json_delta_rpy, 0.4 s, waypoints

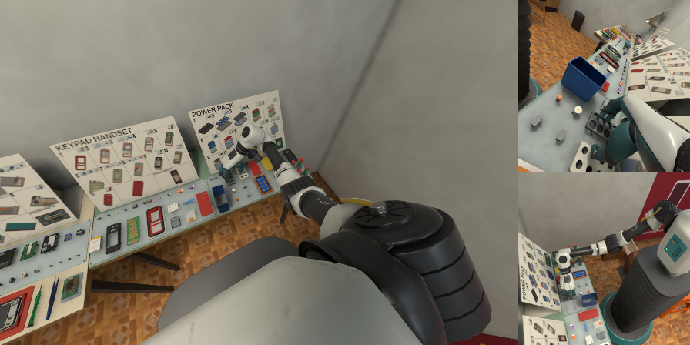R 509 -152 847, -1 2 -100, 9 100 2, 50, tips 15 14 124, 24 79 125, 6 79 125, -10 41 66, -21 39 60. Base. Head -29 54. Camera 59 -38 1506, 50 -28 -82, -48 -88 0

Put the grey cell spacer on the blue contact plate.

{"arm": {"position": {"x": 18.4, "y": 21.9, "z": -4.9}, "rotation": {"roll": -0.2, "pitch": -0.4, "yaw": 0.0}, "thumb": {"thumb_x": 0.1, "thumb_y": -0.1, "thumb_z": 0.0}, "index": {"index_x": 0.0, "index_y": 0.2, "index_z": 0.0}, "middle": {"middle_x": 0.0, "middle_y": 0.4, "middle_z": -0.1}, "ring": {"ring_x": -0.1, "ring_y": 0.1, "ring_z": -0.6}, "little": {"little_x": 0.2, "little_y": 0.0, "little_z": 0.1}}, "base": {"forward": 0.0, "left": -0.2, "turn_left": 0.0}, "head": {"pan": 0.2, "tilt": 0.0}}
